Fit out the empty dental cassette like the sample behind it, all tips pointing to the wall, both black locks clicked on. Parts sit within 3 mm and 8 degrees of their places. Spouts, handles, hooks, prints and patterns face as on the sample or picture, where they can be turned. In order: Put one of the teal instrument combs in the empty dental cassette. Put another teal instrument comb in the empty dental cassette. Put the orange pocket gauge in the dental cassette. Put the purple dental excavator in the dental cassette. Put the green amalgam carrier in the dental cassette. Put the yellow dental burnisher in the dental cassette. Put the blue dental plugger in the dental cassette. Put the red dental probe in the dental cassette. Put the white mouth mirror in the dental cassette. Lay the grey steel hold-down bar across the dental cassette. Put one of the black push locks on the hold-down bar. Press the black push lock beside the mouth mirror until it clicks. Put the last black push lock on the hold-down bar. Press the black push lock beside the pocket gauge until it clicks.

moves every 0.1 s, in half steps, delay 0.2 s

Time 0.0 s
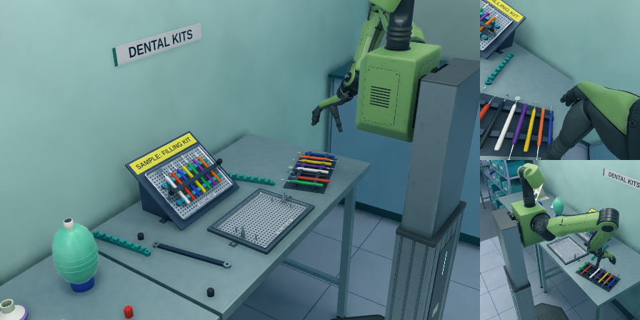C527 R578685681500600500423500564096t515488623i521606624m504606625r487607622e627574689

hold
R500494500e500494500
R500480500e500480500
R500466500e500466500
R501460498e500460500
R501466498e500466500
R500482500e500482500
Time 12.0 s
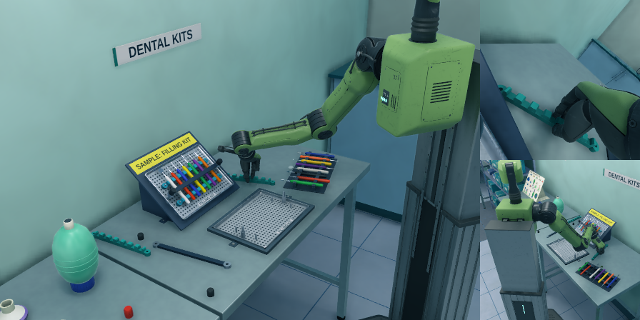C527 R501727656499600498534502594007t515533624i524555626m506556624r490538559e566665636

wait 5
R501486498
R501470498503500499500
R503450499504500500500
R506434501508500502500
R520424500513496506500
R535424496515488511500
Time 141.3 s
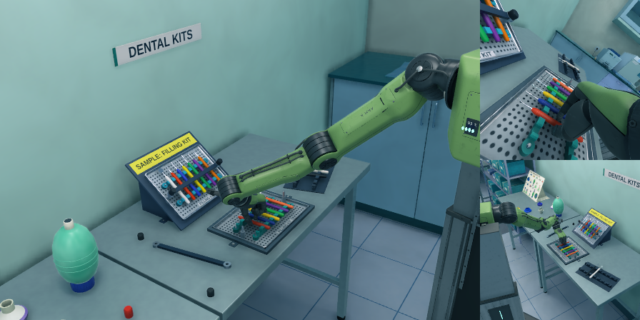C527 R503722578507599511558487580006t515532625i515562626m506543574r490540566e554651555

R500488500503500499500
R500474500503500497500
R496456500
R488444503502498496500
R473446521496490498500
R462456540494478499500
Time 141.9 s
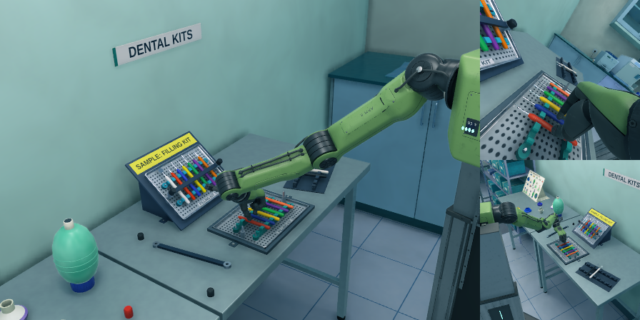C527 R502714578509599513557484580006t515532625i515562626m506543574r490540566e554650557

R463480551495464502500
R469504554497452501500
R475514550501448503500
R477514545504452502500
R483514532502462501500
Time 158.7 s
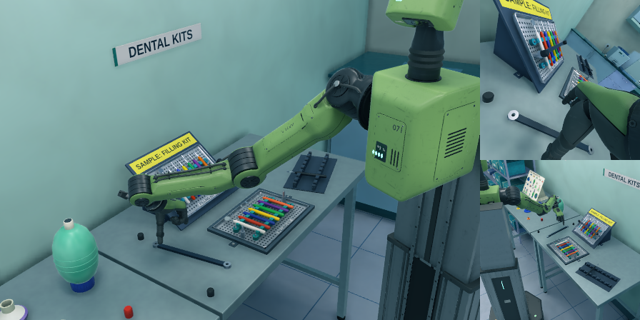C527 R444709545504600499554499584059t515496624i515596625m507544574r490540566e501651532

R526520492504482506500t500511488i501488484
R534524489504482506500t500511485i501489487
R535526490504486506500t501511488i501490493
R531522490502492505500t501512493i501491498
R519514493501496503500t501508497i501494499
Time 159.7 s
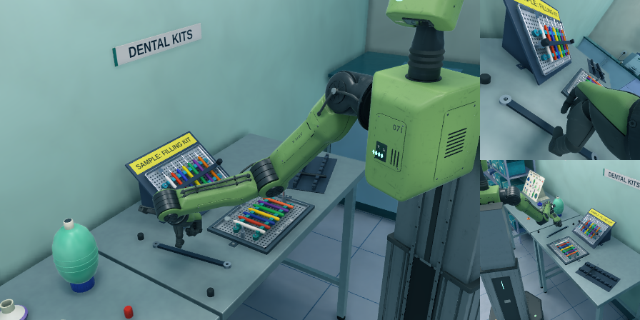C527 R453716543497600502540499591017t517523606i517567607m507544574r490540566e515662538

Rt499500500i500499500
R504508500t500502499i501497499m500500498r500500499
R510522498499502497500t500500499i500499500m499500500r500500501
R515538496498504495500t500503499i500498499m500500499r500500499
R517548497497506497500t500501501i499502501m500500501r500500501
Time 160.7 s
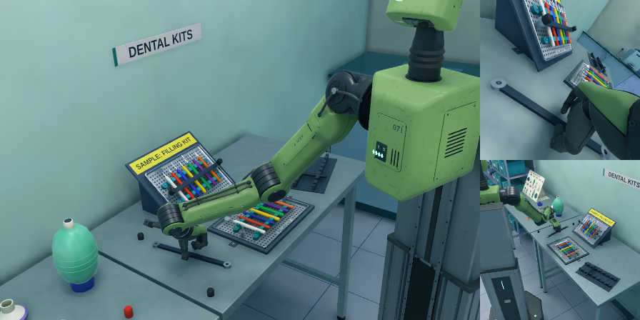C527 R457730542500600500543500590013t517527607i517567608m506544574r490540566e516664534

R499506497500500500500
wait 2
Rt501502499i500499500
R500502500t501505500i501495501
hold
Ri500496500
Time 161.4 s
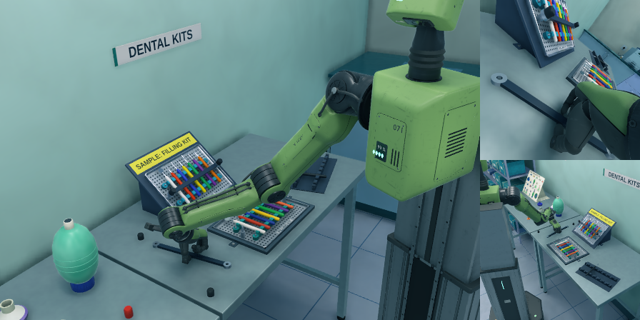C527 R457732542500600499543501590012t517528606i517566607m506544574r490540566e516664533

Rt500502500i500495500
Ri500495500
R500500500500500500500t500502500
Rt500500498i500499499r500500499
R498502499t500504497i501497497m500500497r500500497
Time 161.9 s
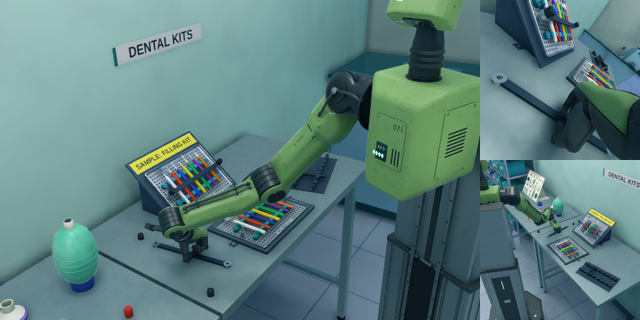C527 R457732542500600499543501590004t518532607i518559608m506544574r490540566e516664534

Rt501508496i502493496
Ri501493497m500500497r500500497
Rt501508497i501492497m500500497r500500497
Rt501509496i501491496m500500497r500500497
Rm500500497r500500497
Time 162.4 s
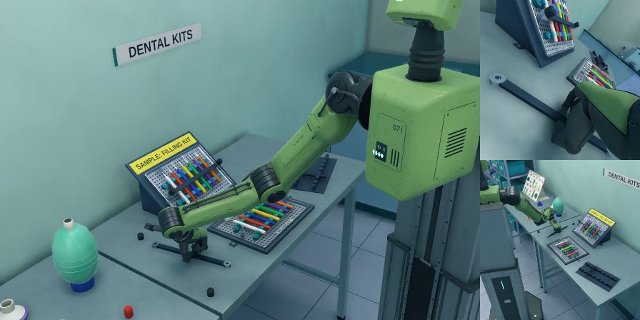C527 R457732542500600499543501590003t518533606i519559607m507544571r490540563e516664533

Rm500500497r500500497
Rm500500497r500497499
Rr500497499
hold
hold
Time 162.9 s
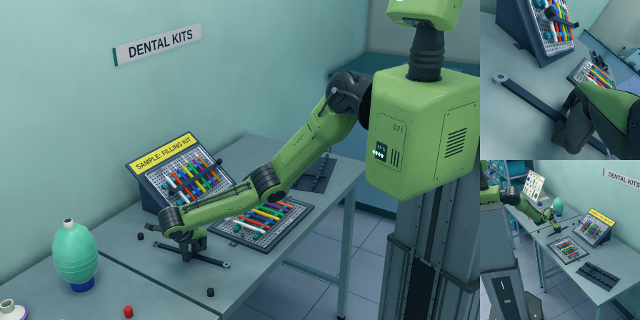C527 R457732542500600499543501590003t518533606i518559607m507544566r490539559e516664533

hold
hold
Rt500509496
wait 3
R500488500
R500474500503500499500
R496454498503500499500
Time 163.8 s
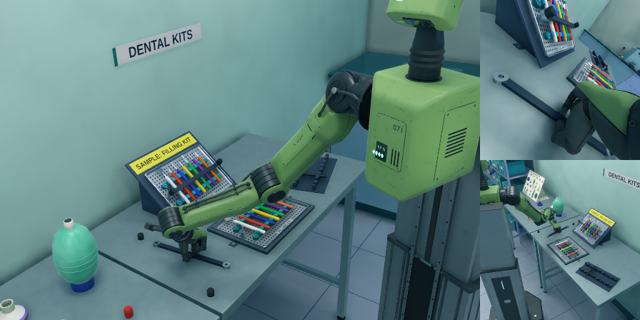C527 R457732542500600499543501590003t518533606i518559608m507544566r490538559e516664534

R496438500504496500500
R493430506504486506500
R494436513504474511500
R512454517505462513500
R531472519507454514500
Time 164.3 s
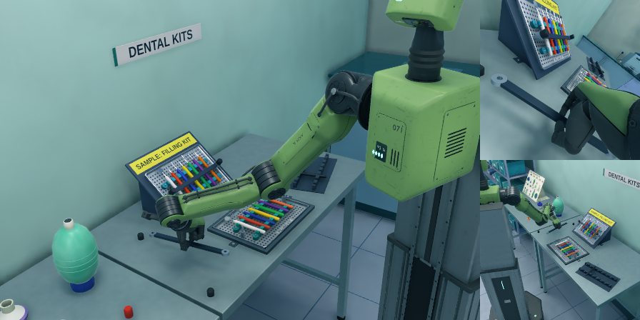C527 R455717543497600503537499593003t518533606i518559608m507544566r490537559e519663541

R537476515507450514500
R533470511508448512500
R527470508508446512500
R523474506506446511500
R522480506507446510500
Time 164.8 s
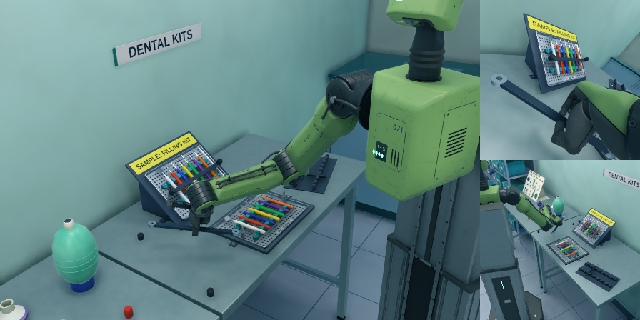C527 R462709547483599504494495600003t518533606i518559608m507544566r490537559e535661562

R522484506507446508500
R522490506506446505500
R522494506508446502500
R522498506507446499500
R523500506507446494500
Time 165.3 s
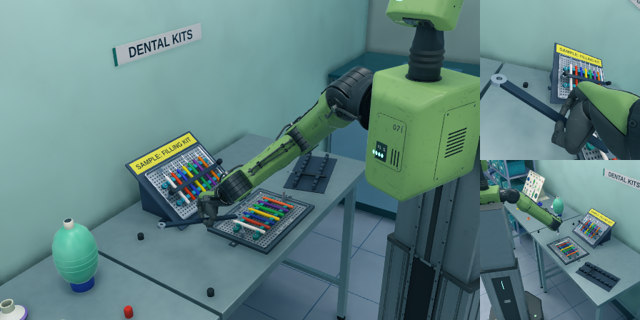C527 R468704549475597500448487584003t518533606i518559608m507544566r490537559e543644583

R529510509508448488500
R532518508506450483500
R536520508508454477500
R539518507513460475500
R537514506514472480500
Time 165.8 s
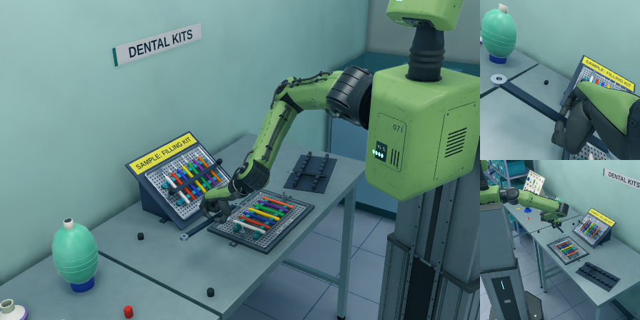C527 R475706551486599496414489550003t518533606i518559608m507544566r490537559e529613592

R531508505513482486500e430450466
R521502503508492493500e451470473
R508500502
hold
hold
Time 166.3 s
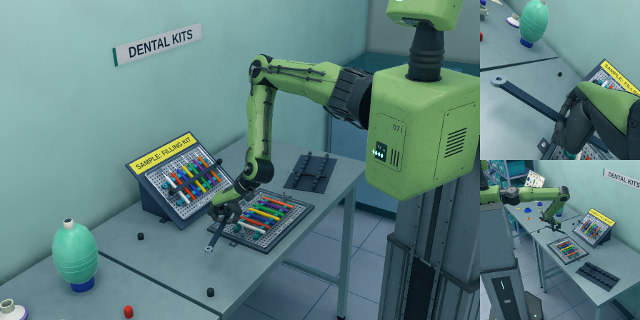C527 R482708552499600505405498532003t518533606i518559608m507544566r490537559e516602586

hold
hold
B499500496
B496500483
R502500501 B493500464
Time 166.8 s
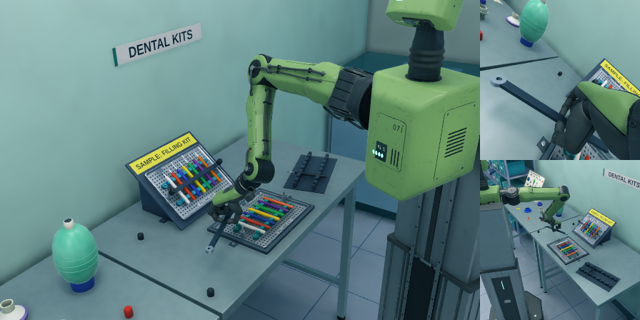C527 R482709553499600505405498532003t518533606i518559608m507544566r490537559e517602586

R505500503500500500500 B490500448
B487501438
B486501435
R500498500 B488501440
B491500452
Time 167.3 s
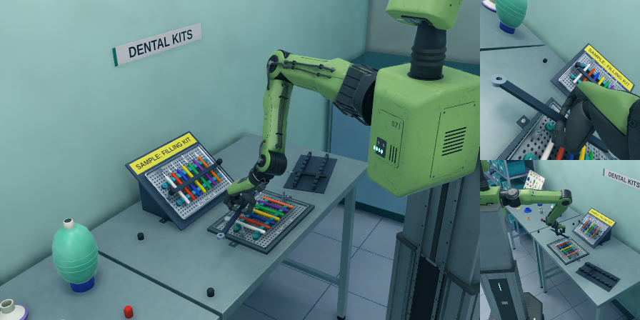C527 R499709574500600505412498547003t518533606i518559608m507544566r490537559e541602603

B493500468
R497500497 B497500486
R497500497
hold
hold
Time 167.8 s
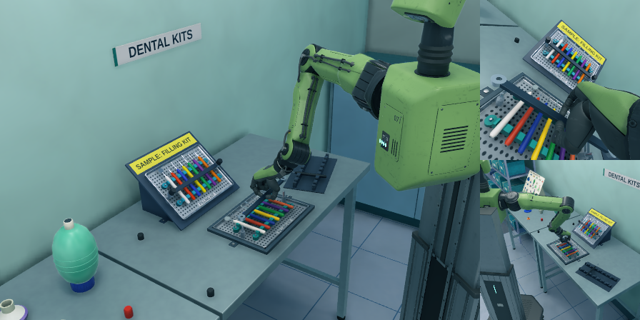C527 R514709588500600505418497558003t518533606i518559608m507544566r490537559e555602610

hold
hold
R501502503
R500506504499500502500e550526512
R502510505e581546515
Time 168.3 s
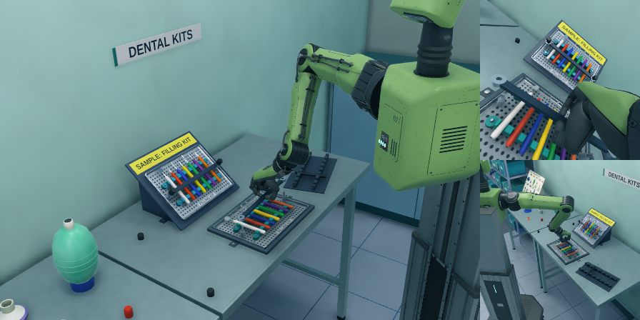C527 R513709587500600505418498557003t518533606i518559608m507544566r490537559e554602609

R505516504497500503500
R504526506495500502500
R502536510493502501500
R500534509493502501500
R499524506493500501500
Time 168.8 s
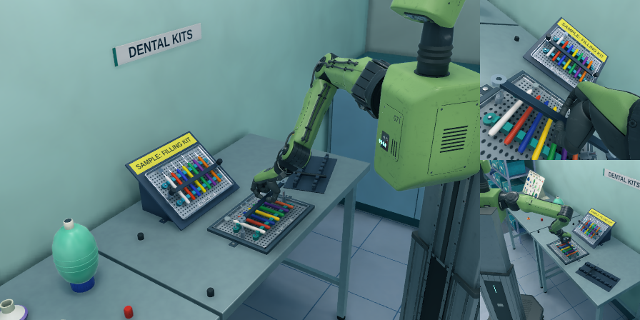C527 R514714589499600502418499558003t518533606i518559608m507544566r490537559e574616611

R498512504
hold
hold
hold
hold
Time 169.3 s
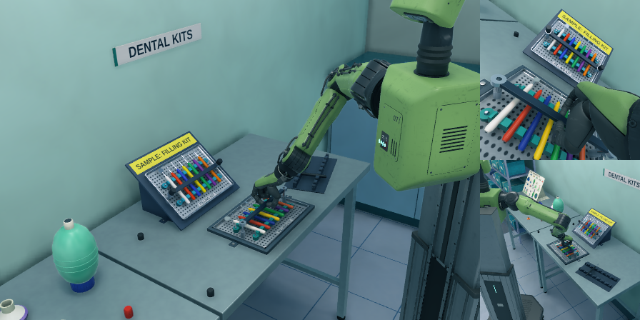C527 R514718590499600498418500558003t518533606i518559608m507544566r490537559e578619610

R500500500
R501502498
R499504497
R498504499
R500504500500502500500
R500506500
R500506500
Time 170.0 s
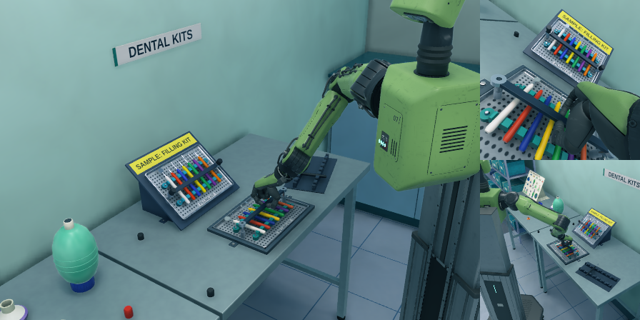C527 R514719590499600498419500558003t518533606i518559608m507544566r490537559e580622610

R501506498
R499506497
R498506499
R500502500500500500500
R500500500
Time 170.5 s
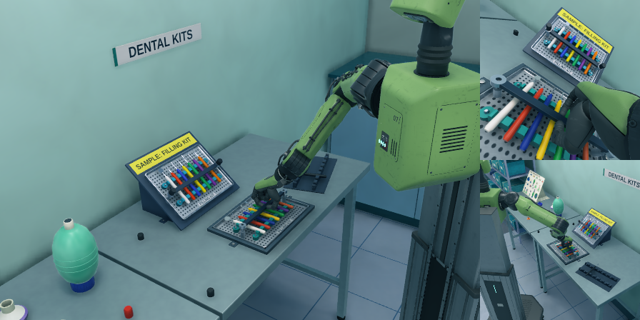C527 R514721590498600498419500559003t518533606i518559608m507544566r490537559e583626608

hold
hold
R500506500
R500512500
R500516500
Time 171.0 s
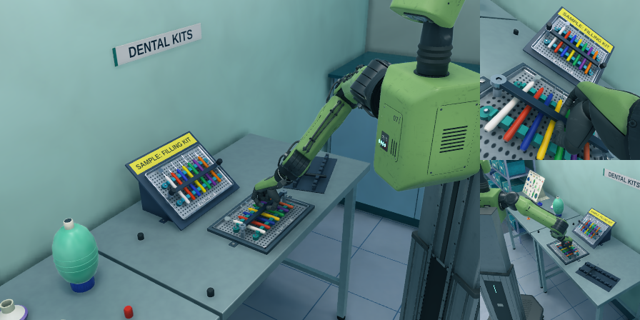C527 R514721590498600498419500559003t518533606i518559608m507544566r490537559e584627608

R501514498
hold
hold
hold
R500500500t500505498i501495498
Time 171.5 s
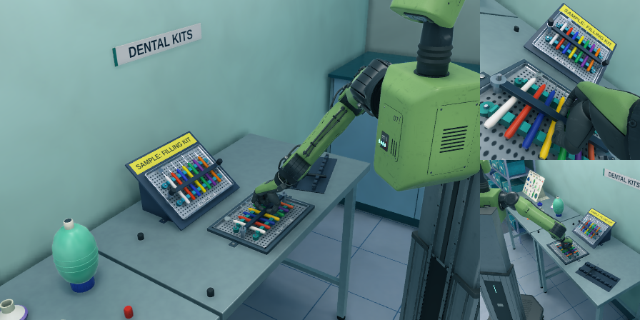C527 R514724590499600498419500559003t518533606i518559608m507544566r490537559e587631606

Rt499500500i500499500
Rt500498500i500502500
Rt500496502i499503500
Rt500496501i499504500
Rt500494500i499507500m500500502r500501502
Rt500496499m500499505r500501504
Rt500498499m500500506r500501504
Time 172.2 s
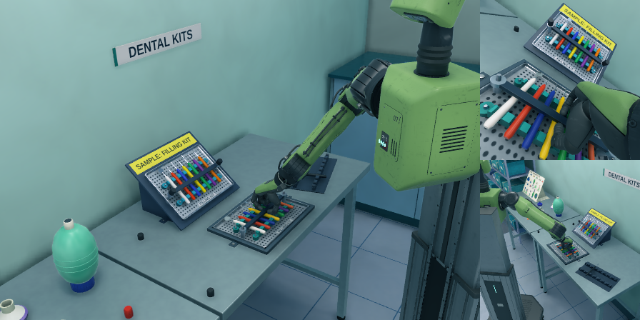C527 R514724590499600498419500559011t517528608i518564608m507544566r490538559e587631606

Rm500500506r500501504
Rr500502504
hold
hold
R500490500
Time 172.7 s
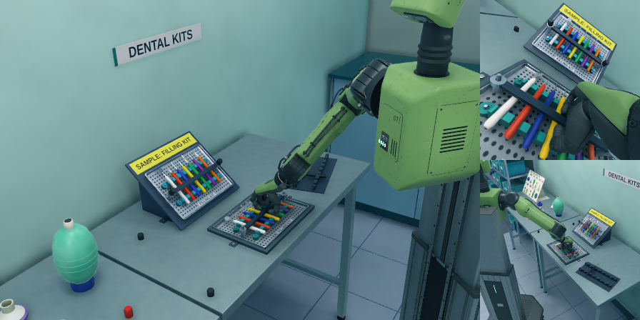C527 R514724590499600498419500559014t517526607i517568608m507544573r490540565e587631606

R500482500m500500501
R500472500
R500466500
R500464500499500497500
R500466500
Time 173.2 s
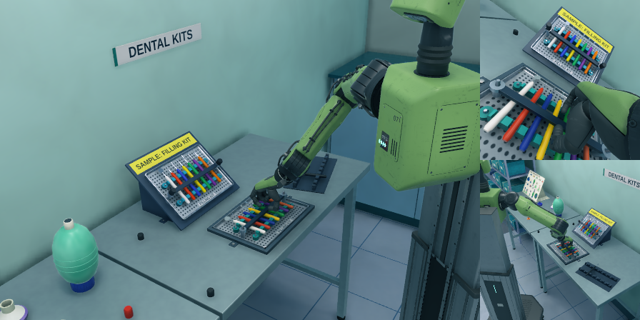C527 R514719590498600498419500559014t517526607i517568608m507544574r490540566e580622610

R501466498504504495500
R500466496510506498500
R496472485508502502500
R493478477503500503500
R496486485
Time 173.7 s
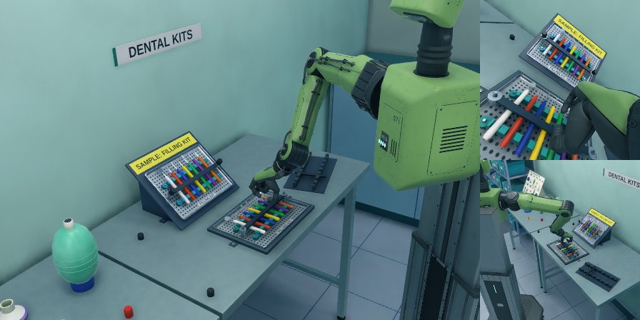C527 R513710589499600502420498560014t517526607i517568608m507544574r490540566e560605611

hold
hold
hold
R501500498
Rt500498504i499504505
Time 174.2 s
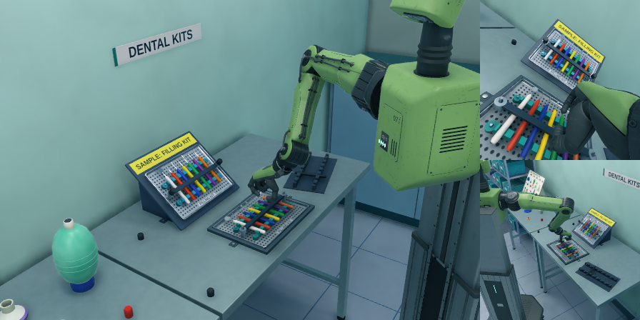C527 R512709587498600502420497560014t517526607i517568608m507544574r490540566e557603610

Rt501488513i498515514
R500500500t500475517i498529516
Rt499468512i499532509
Rt500474504
Rt499486500
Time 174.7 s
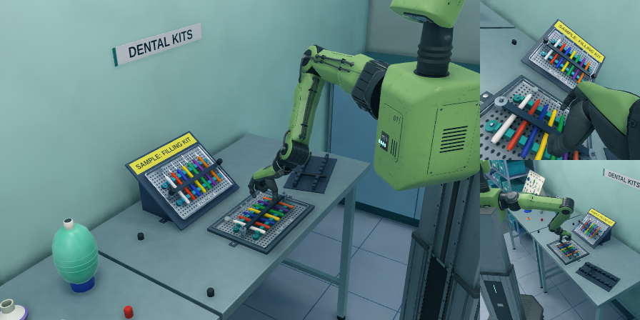C527 R513709587498600502420498560052t517503624i514597625m507544574r490540566e557603610

Rt498494499
hold
B501500500
B510500498
B525500495
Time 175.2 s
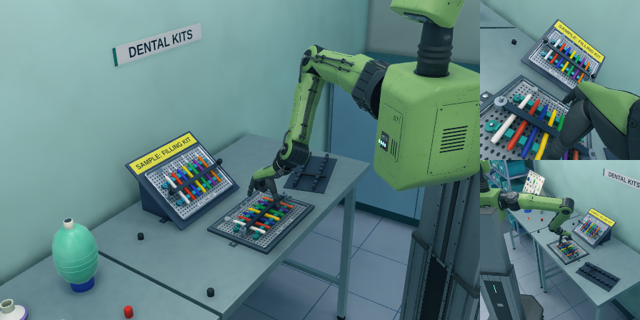C527 R513709587498600502420497560071t515488623i515605624m507544574r490540566e557603610

B539500493
B546500492
B544500492
B533500493
B516500496
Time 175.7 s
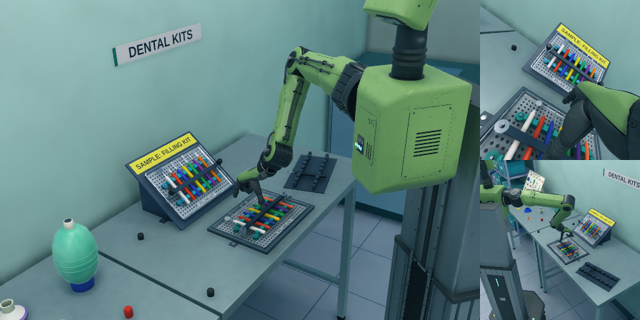C527 R496709584499600502422498562071t515488623i515605624m507544574r490540566e542603606

hold
hold
hold
hold
hold
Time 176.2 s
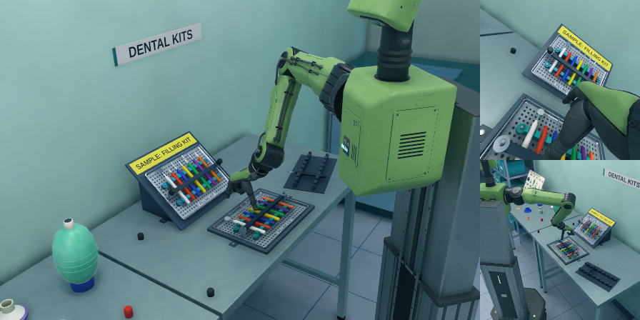C527 R494709585498600502422497563071t515488623i515605624m507544574r490540566e539603606

hold
hold
R494496499499498502500t500503501i501497501
R479496497499494502500t500511501i500489501
R463494494500488504500t500511501i500489501
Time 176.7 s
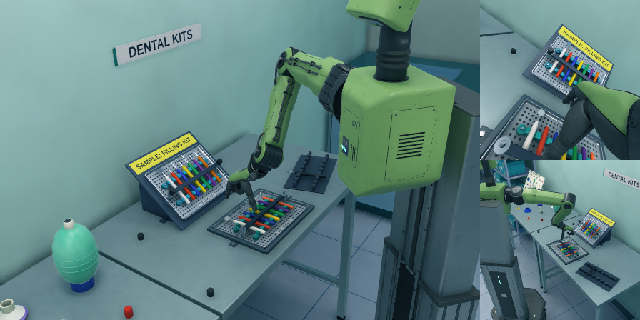C527 R493709584498600502422497562071t515488623i515604624m507544574r490540566e539603606

R453494492498486508500t500513500i500487500
R443494489498486514500t500511500i500487500
R432492486498486519500t500512500i500487500
R418488482500490520500t500514500i500487500
R409480478503496521500t500512500i500488500
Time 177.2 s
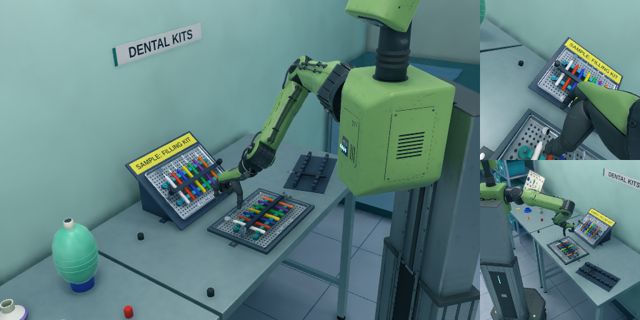C527 R480707582489599500416491553041t515507625i515583625m507544574r490540566e552616606

R405464476509498519500t500510500i500490500
R407446477513500515500t500508500i500495500
R405446481512506512500t500499500
R405460483507512508500t500505499i501492499m500500498r500500499
R402484484501516498500t500500499i500499500m499500500r500500501
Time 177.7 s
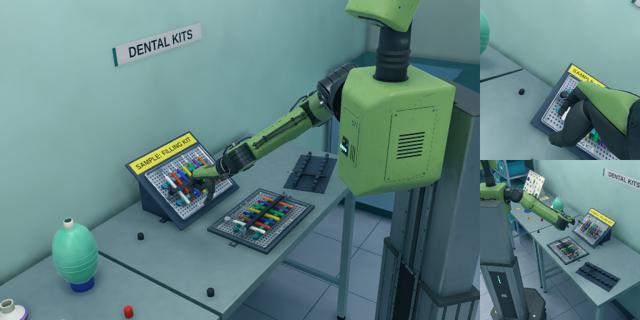C527 R456697577474596508418474551021t515521625i515571625m507544574r490540566e554642595

R399504485498518490500t500508499i500494499m500500499r500500499
R400524483494512484500t499501500i499503500m500500501r500500501
R406538483494504480500t500503500i500498500r500500499
R417548484494496480500t500498501i500503501r500500501
R425552486495492482500
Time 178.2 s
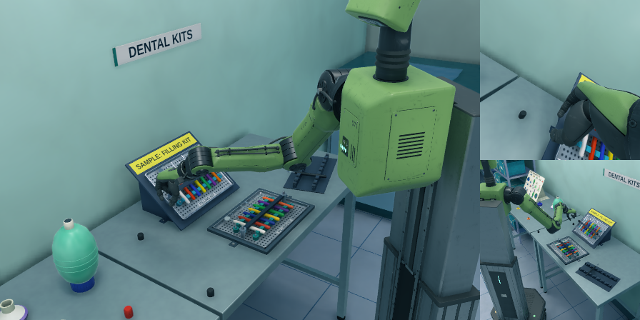C527 R431701571486599507422484560015t515525624i515568625m506544574r490540566e531662568

R433550489497488488500
R439542490500486491500
R454532494501488494500
R471524496501490498500
R488512501
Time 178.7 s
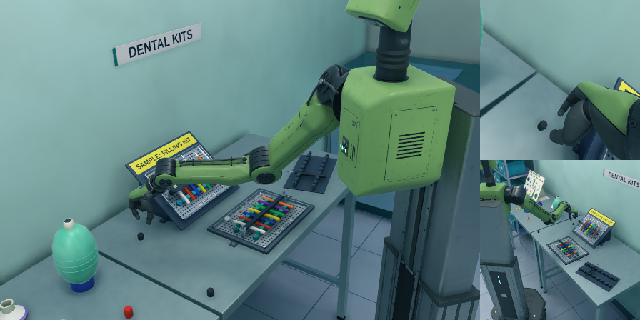C527 R414713567498600504415496552018t515524625i515569626m506544574r490540566e511659552

R497504501
hold
hold
R500514500497504497500
R499530502494508495500
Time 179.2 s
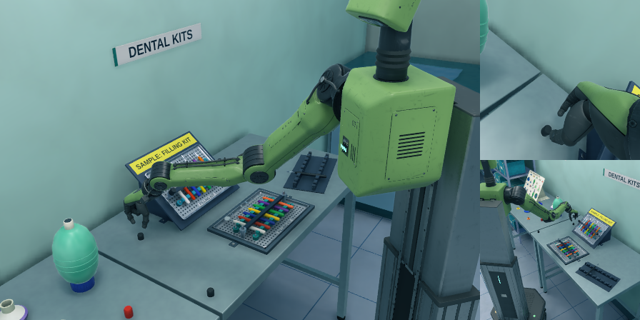C527 R412715567497600504414496550018t515524625i515569626m506544574r490540566e509658551

R499542502495504497500
R499542502498498499500
R502536501
R501524498500498500500
R503512499
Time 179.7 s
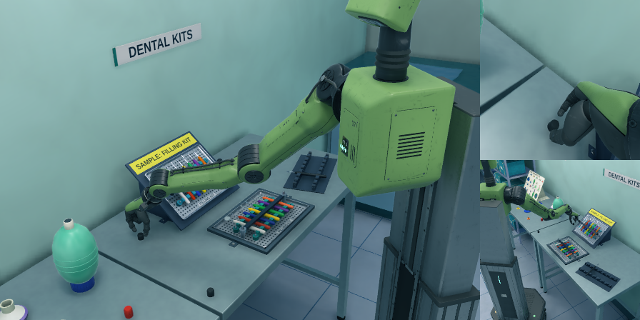C527 R412724567500600500414500552018t515524625i515569626m506544574r490540566e505656548

R500502500
R500500500500500500500
hold
Rt500506500i500495500
hold
Rt500506500i500494500
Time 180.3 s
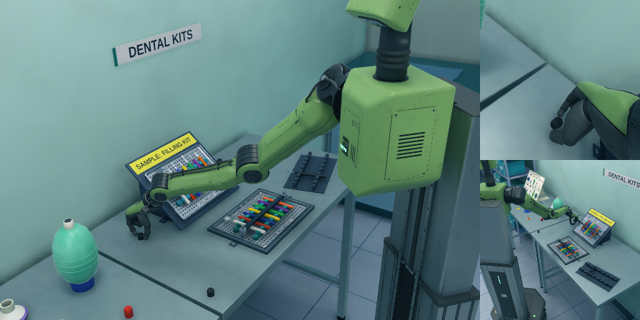C527 R413726567500600500414500551016t515525625i515568626m506544574r490540566e504656547

Rt500505500i500494500
Rt500505500i500494500
Rt500502499i500497499
Rt500506498i501493498m500500499r500500499
Rt501511496i502489496m500500497r500500497
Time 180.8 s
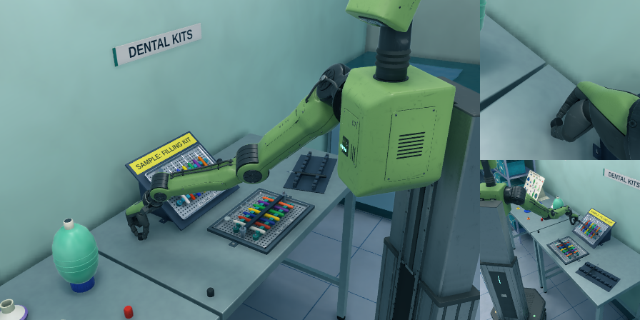C527 R413726567500600500414500551008t515530625i515562626m506544574r490540566e504656547

Rt501514496i502487496
Rm500500497r500500497
Rt501514496i502487496m500500497r500500497
Rm500500497r500500497
Rm500500497r500500497
Rm500500497r500498499
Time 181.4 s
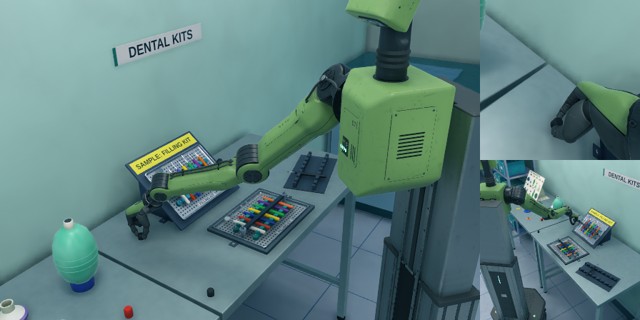C527 R413726567500600500414500551006t515531624i515561626m507544570r490540562e504656547

Rr500498499
Rr500498499
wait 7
R500492500
R500482500501500503500
R500466500503500503500
